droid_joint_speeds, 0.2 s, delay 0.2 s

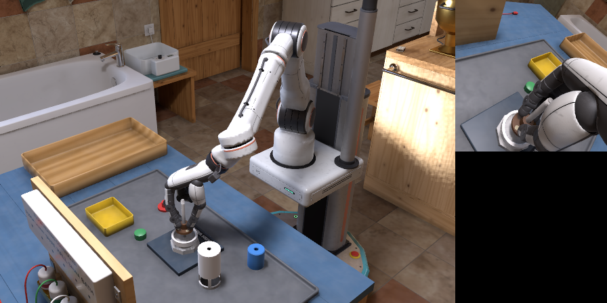R joints -26 20 97 -63 72 91, 660 145 108, 13 7 -99, 47 -88 0, 12, tips 21 49 176, 34 80 179, 9 83 178, -14 57 89, -30 57 80. Torso joints 373. Base. Camera 1261 1040 972, -55 -66 -51, -76 65 0

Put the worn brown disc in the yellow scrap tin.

[-0.01, -0.13, -0.31, -0.04, 0.42, -0.45, 1.00, 0.000, 0.000, 0.000, 0.000, 0.000, 0.000, 0.000, 0.000, 0.000, -0.002, 0.002, -0.007, -0.002, 0.002, -0.006, 0.000, 0.000, 0.000, 0.00]
